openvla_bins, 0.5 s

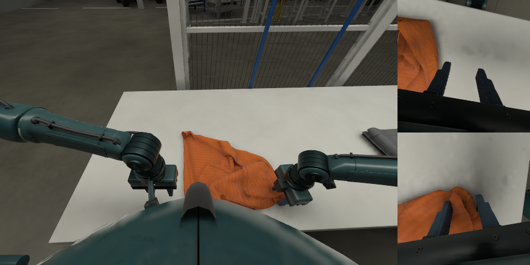R 279 219 535, -1 66 75, 9 75 -66, 41. L -111 177 460, 0 67 74, -100 0 0, 44. Base. Head 0 48. Camera 1361, 0 -67 -74

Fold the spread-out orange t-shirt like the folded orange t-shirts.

128 128 128 128 128 128 77 128 128 128 128 128 128 103 128 128 128 128 128
